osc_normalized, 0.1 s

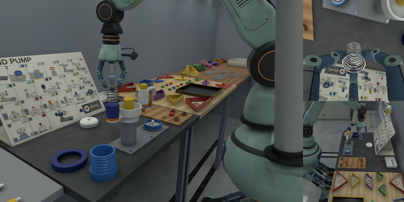R 461 115 176, 0 0 -100, 30 95 0, 40, tips 0 -28 146, 25 14 146, -24 14 146. Base. Camera -79 701 376, 50 -81 -31, -84 -54 4

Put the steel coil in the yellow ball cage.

[-0.125, 0.066, 0.084, 0.008, -0.002, -0.060, 0.64, 0.000, 0.000, 0.000, 0.000, 0.000, 0.000, 0.000, 0.000, 0.000, 0.000, 0.000, 0.000]
